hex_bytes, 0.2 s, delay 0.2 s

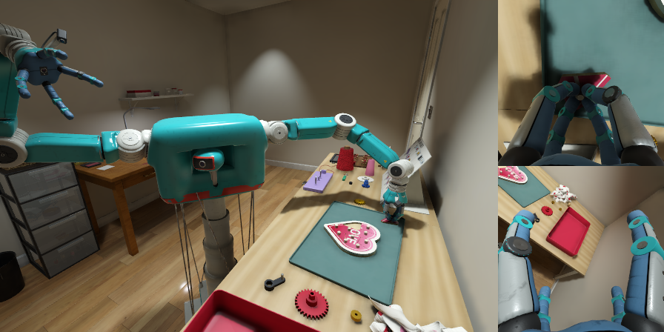R -403 -9 531, 77 53 -36, -49 12 -87, 126, tips 0 -73 123, 72 0 123, 0 72 123, -72 0 123. L 577 542 835, 0 100 1, -95 0 -31, 9, tips 0 10 124, 12 0 124, 0 -12 124, -11 0 125. Base. Camera 570, -1 33 94, 100 4 0

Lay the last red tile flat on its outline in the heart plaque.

8008008008008008000008008008008008008008008008008008008008028017BE800800800FFF8008008008008008008007EF8037FA80080C800800800
